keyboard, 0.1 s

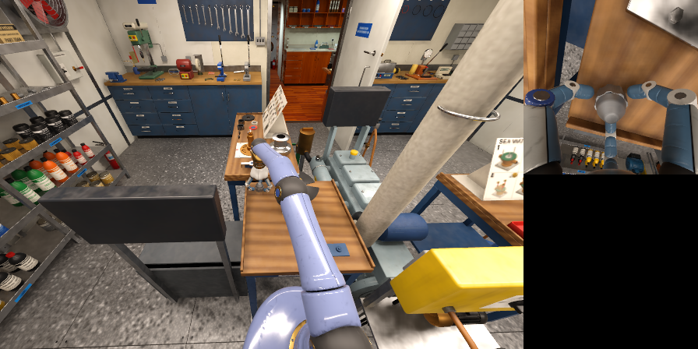R -12 672 668, 0 100 0, -11 0 -99, 53, tips 0 -34 136, 30 17 136, -30 17 136. Base. Camera 683, 0 66 76, 100 0 0

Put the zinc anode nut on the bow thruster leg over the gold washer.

> x17 thumb 0 5 -1 index -4 -2 0 middle 4 -3 0
